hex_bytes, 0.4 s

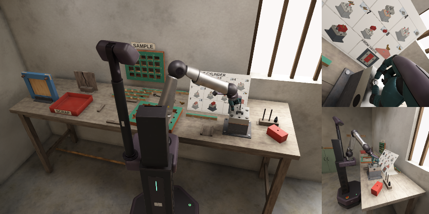R 427 919 1277, 16 98 -6, 38 0 93, 5, tips 14 33 107, 18 61 109, 6 45 63, -10 42 56, -22 42 51. Base. Camera 1055, -3 57 82, 100 5 0

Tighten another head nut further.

7F680F7F47C180366DD717FA73183D7E68C48488007F383B8067ED8198027EC825800800800
